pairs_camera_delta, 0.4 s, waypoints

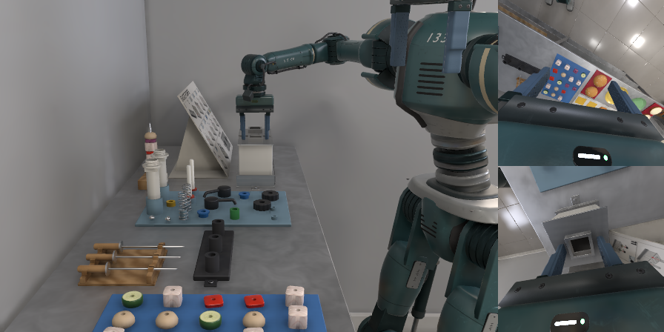R 19 -93 1508, 1 96 28, -100 1 1, 59. L 234 -142 671, 0 96 27, 28 26 -92, 110. Base. Camera 1341, 0 -96 -27

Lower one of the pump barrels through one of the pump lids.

R: position x=-28 y=-23 z=-28 rotation rx=+0.7 ry=-6.3 rz=-1.6 | L: position x=+0 y=+0 z=+0 | base forward=+0 left=+0 turn_left=+0.0
